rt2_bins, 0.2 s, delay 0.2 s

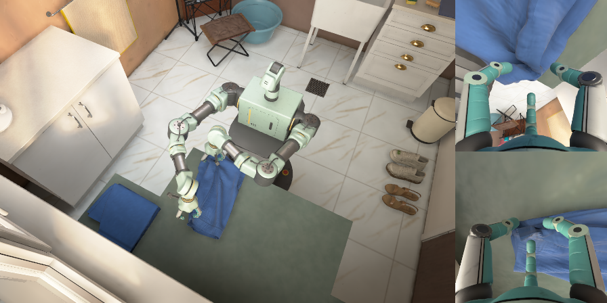R 656 -120 853, 20 0 -98, -92 34 -19, 46, tips 0 -31 147, 27 16 146, -27 15 147. L 335 -174 867, 0 -18 -98, 94 -34 6, 72, tips 0 44 146, 38 -22 147, -38 -22 147. Base. Camera 930 237 2183, -44 -23 -87, -47 88 0

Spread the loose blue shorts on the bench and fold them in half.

0 126 124 139 128 128 128 171 128 128 128 128 128 128 128 128 128 128 133 148 127 128 128 140 128 126 128 127 128 128 129 128 128 128 128 128
